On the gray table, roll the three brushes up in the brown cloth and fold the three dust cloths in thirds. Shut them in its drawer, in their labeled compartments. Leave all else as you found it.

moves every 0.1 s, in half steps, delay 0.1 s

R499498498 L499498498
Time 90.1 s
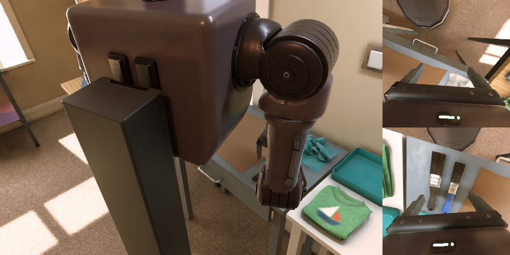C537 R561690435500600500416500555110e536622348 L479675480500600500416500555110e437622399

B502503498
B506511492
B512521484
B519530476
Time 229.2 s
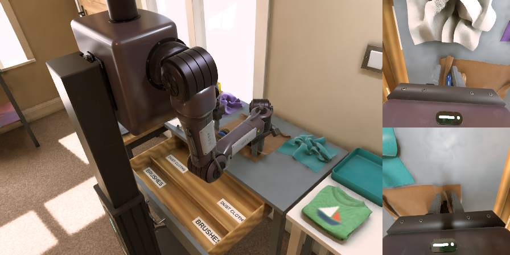C537 R551700462500600499420499439025e497642392 L509700503501600500580499560028e425643473

R498510499 L498510499
R498508499 L498508499
hold
hold
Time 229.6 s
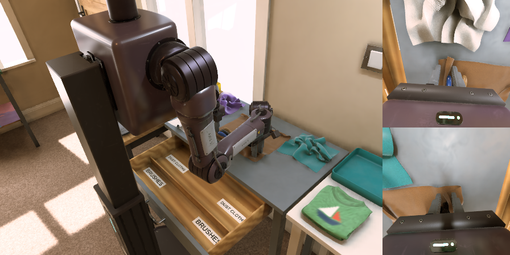C537 R551702462500600499420499440025e498642391 L509702503501600500580499560028e424643474

hold
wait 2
R500500500 L502500501
R502500501
hold
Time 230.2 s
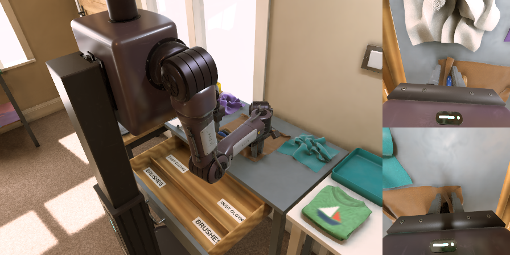C537 R551702462500600500420500440025e498642391 L509702504501600500580499560028e425643474

hold
hold
hold
R500500497 L498500499499500502500
R500502497501502498500 L498502499
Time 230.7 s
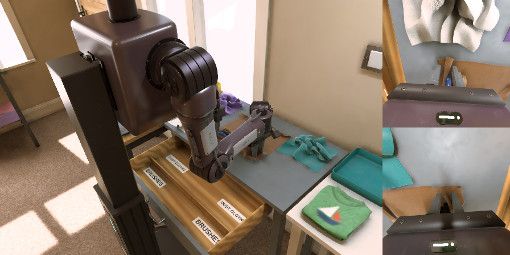C537 R551702462500600500420500440025e498642392 L509702504501600500580499560028e425643474

hold
hold
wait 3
R498498499500500500497 L498500499500500500497
hold
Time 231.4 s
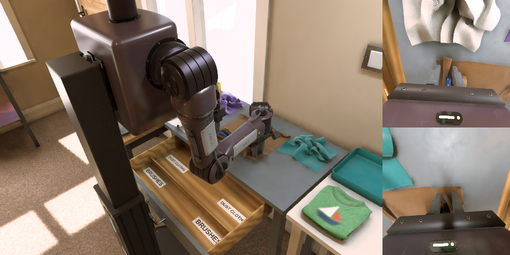C537 R551703462500600500420500440025e499642391 L509702504500600500580500560028e425643474

hold
R498500499500498500497 L498498499500500500497
hold
R498498499500500500497 L500498500500500500497
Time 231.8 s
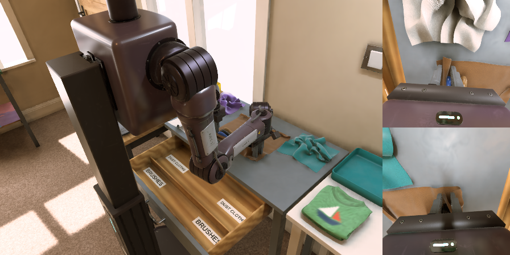C537 R551703462500600500420500440020e499642391 L509702504500600499580500560022e425643474

hold
R498498499500500500497 L498498499500500500497
hold
R498498499500500500497 L498500499500500500497
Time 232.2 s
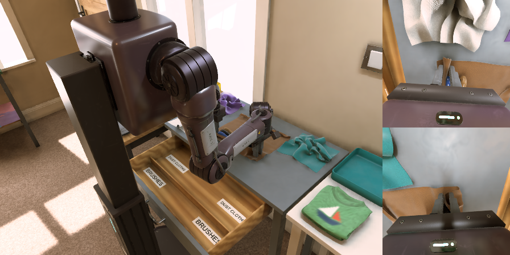C537 R551703462500600500420500440014e498642391 L509702504500600499580501560016e426643474

hold
R498500499501500498497 L498498499500500500497
hold
R498498499500500500497 L498498499500500500497
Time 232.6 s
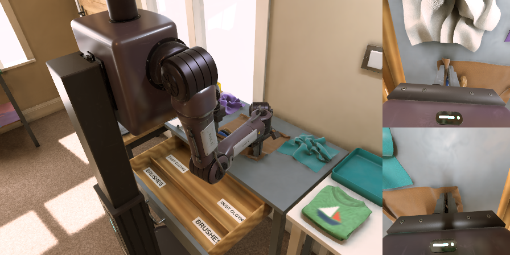C537 R551703462501600500420501440006e498642391 L509702504500600499580501560010e426643474

hold
L498500499500500500497
hold
hold
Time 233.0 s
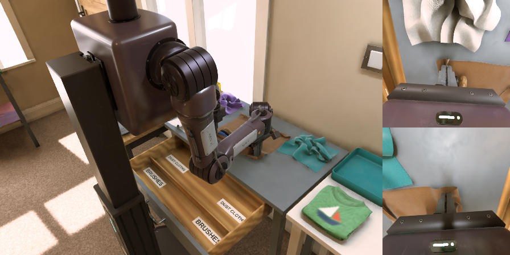C537 R551703462500600500420500440002e498642391 L509702503500600499580501560002e426643474

hold
hold
L500498500501500498507
hold
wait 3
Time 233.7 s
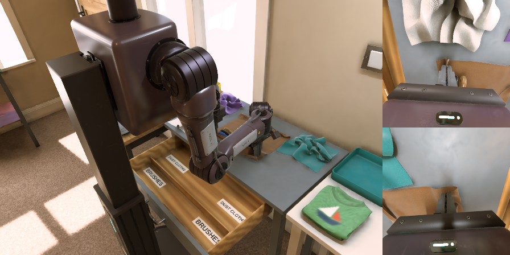C537 R551703462500600500420500440002e498642391 L509702504500600500580500560003e425643474

hold
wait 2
R498492493 L494492498
R497484490 L492484497
R494482491 L492482494502500501500
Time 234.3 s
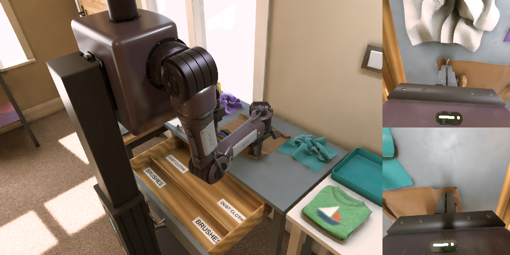C537 R551701461500600500420500440002e497642391 L509701503500600500580500560003e425643473

R493482490 L492482494
R494482488 L492482497
R496480489 L492480497
R496480489498500503500 L496480499499500502500
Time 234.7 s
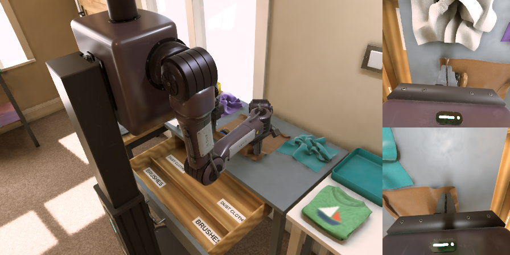C537 R550697459500600500420500440002e494642390 L507697503500600500580500560003e424643471

R497478488 L500478500498500503500
R497476488498500503500 L503478500496500505500
R497478488496500505500 L503478502
R504486495496500505500 L508484506496500505500
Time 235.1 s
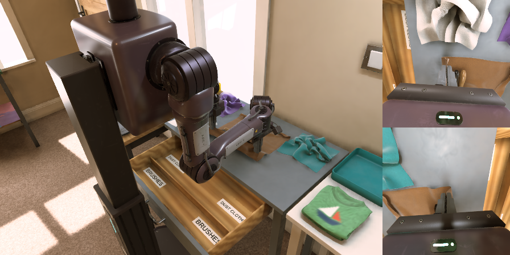C537 R549692456497600498420496440002e491642393 L508692503497600498580503560003e428642469

R509492504496502505500 L511492508495500506500
R512496507495500506500 L513498510495500506500
R512496507495500506500 L513498510498500506500
R510496507495500506500 L511498511498500506500
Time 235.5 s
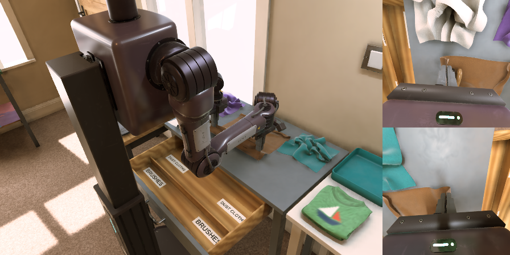C537 R552691457493600495420492440002e493642397 L511692505493600495580509560003e433642470

R510496507495500506500 L510498510495500506500
R514500508495500506500 L513500510495500506500
R514504511494500508500 L516504512494500508500
R514506511494500508500 L517508513493500510500
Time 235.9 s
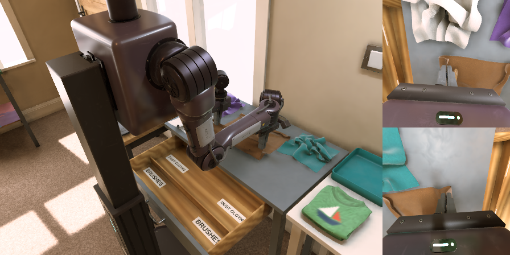C537 R555692459488599492421485440002e497640403 L514692507488599492579515560003e439641472

R514506511494500508500 L516506512494500508500
R508502506 L508502506
hold
L497498498500500500500
